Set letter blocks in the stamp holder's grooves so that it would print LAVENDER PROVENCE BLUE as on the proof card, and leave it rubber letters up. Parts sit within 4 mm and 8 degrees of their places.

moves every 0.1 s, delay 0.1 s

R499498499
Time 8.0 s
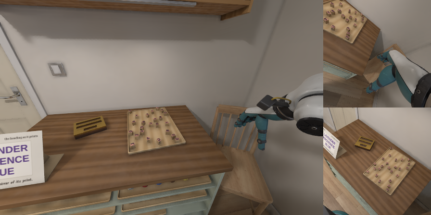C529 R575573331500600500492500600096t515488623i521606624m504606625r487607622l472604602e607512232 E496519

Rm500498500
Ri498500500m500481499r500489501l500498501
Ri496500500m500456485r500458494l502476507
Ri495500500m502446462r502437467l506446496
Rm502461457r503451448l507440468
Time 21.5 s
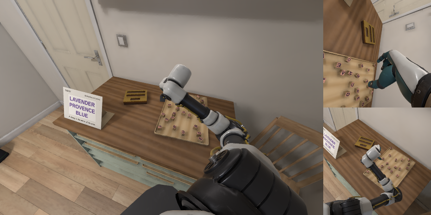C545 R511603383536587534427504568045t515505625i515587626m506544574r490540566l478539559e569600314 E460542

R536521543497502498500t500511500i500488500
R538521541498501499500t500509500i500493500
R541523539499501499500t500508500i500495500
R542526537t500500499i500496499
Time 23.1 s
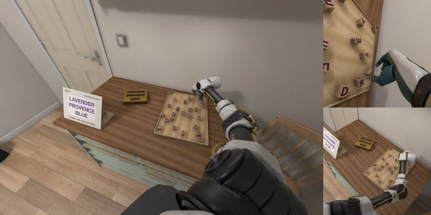C545 R569640430534587536426501567018t515524625i515569626m506543574r490541566l479539560e572591317 E460542

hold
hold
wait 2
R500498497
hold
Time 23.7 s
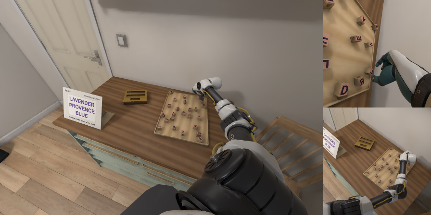C545 R570640431534587537426501567018t515524625i515569626m506543574r490541566l479539560e571592318 E460542

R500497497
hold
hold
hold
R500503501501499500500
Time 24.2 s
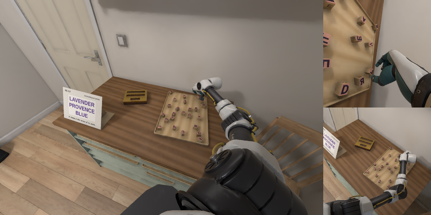C545 R570640430534587537426501567018t515524625i515569626m506543574r490541566l479539560e572591318 E460542

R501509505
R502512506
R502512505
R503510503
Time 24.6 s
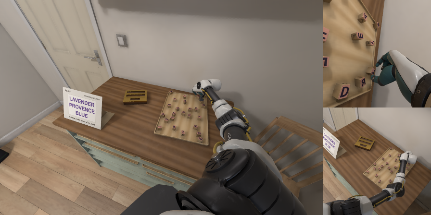C545 R571644433533587537425500567018t515524625i515569626m506543574r490541566l479539560e567593320 E460542

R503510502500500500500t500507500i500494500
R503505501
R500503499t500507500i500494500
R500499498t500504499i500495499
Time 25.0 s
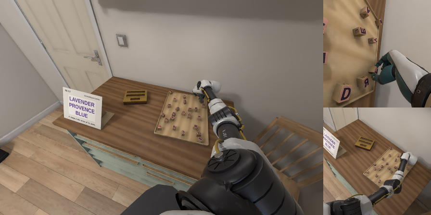C545 R572648434533587537425500567011t515529625i515565626m506543574r490541566l479539560e561592324 E460542

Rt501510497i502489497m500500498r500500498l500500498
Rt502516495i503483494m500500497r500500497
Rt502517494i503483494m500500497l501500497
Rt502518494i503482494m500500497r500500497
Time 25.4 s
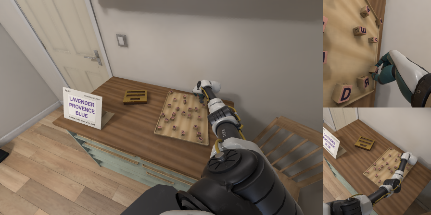C545 R572648434533587537425500567009t515530624i516563625m507544572r490541564l479539558e560592324 E460542

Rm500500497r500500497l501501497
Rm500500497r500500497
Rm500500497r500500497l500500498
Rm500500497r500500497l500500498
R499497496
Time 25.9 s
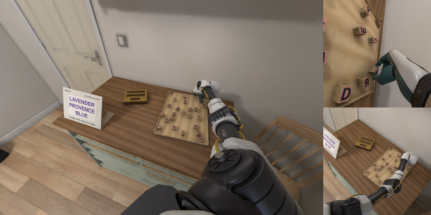C545 R572648434533587537425500567008t515530624i516563625m507544567r491540560l479540554e560592324 E460542

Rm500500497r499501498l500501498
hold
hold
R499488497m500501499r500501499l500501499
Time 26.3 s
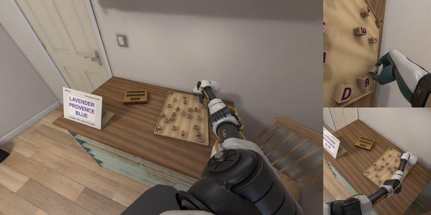C545 R572648434533587537425500567008t515530624i516563625m507544563r490541557l479541552e560592324 E460542

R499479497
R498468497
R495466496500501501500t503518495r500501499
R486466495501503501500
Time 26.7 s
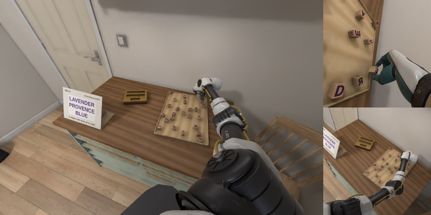C545 R572641434533587537425500567009t515530624i516563625m507545563r490542556l478542551e564592322 E460542

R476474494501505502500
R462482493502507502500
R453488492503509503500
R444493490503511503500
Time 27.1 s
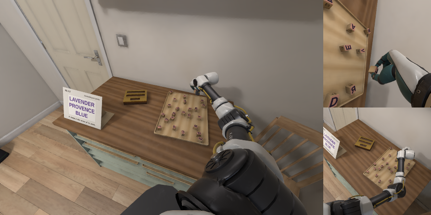C545 R561632433534587537430497572009t516530624i516563625m507545563r490542556l478542551e569592319 E460542

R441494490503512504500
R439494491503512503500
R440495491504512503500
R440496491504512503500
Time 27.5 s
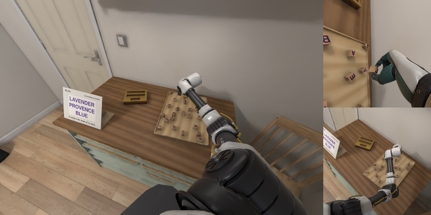C545 R539630429536587535443491581009t516530624i516563625m507545563r490542556l478542551e560602318 E460542

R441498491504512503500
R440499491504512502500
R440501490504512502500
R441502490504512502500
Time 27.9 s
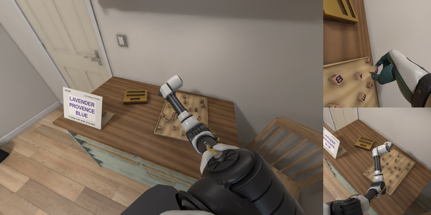C545 R514631426538586533459484590009t516530624i516563625m507545563r490542556l478542551e533613317 E460542

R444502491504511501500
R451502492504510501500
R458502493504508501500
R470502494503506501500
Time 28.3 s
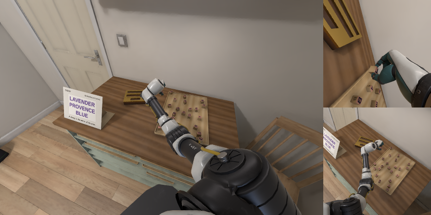C545 R497632423541586531471480593009t516530624i516563625m507545563r490542556l478542551e517614315 E460542

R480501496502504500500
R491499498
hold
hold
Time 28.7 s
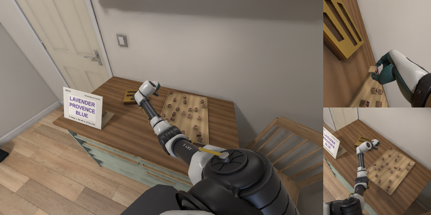C545 R490633423542585531475477594009t516530624i516563625m507545563r490542556l478542551e509612314 E460542

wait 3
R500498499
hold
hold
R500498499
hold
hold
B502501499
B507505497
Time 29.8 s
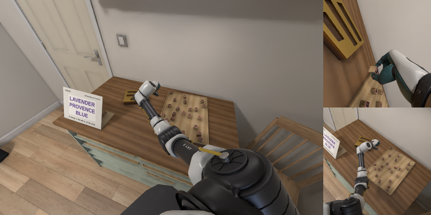C545 R490633423542585531475477594009t516530624i516563625m507545563r490542556l478542551e508612314 E460542

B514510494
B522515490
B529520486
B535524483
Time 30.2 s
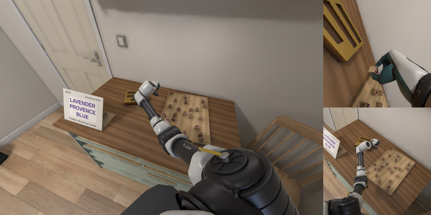C545 R489633423542585532475477594009t516530624i516563625m507545563r490542556l478542551e507612314 E460542

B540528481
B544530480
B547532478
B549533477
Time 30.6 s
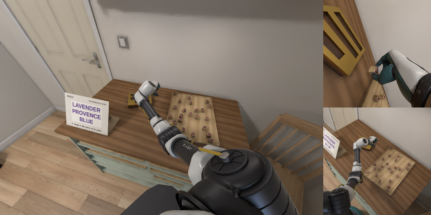C545 R489633423542585532475477594009t516530624i516563625m507545563r490542556l478542551e508612314 E460542

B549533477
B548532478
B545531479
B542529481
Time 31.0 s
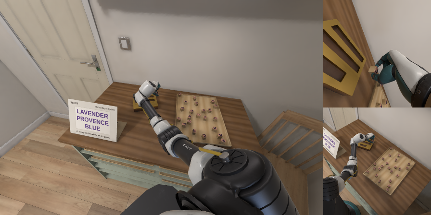C545 R490633423542585531475478594009t516530624i516563625m507545563r490542556l478542551e509612314 E460542

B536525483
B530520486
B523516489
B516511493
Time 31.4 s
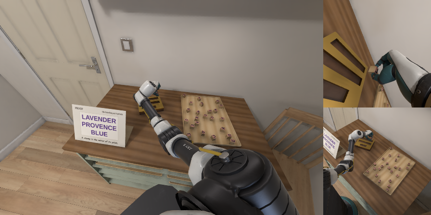C545 R491633423542585531475478594009t516530624i516563625m507545563r490542556l478542551e510613313 E460542

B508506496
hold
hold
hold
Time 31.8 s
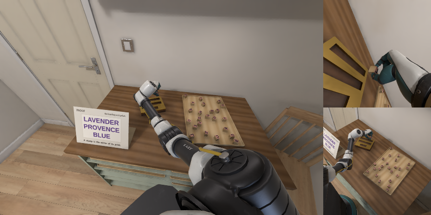C545 R491633423542585531475477594009t516530624i516563625m507545563r490542556l478542551e510613313 E460542

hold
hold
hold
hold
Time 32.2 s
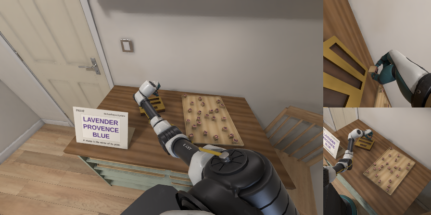C545 R490633423542585531475477594009t516530624i516563625m507545563r490542556l478542551e508612314 E460542

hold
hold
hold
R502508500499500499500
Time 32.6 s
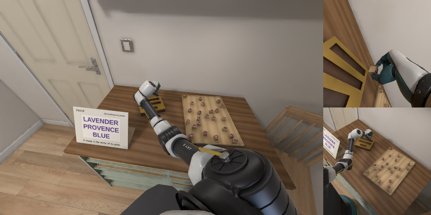C545 R490633423542585531475477594009t516530624i516563625m507545563r490542556l478542551e508612314 E460542

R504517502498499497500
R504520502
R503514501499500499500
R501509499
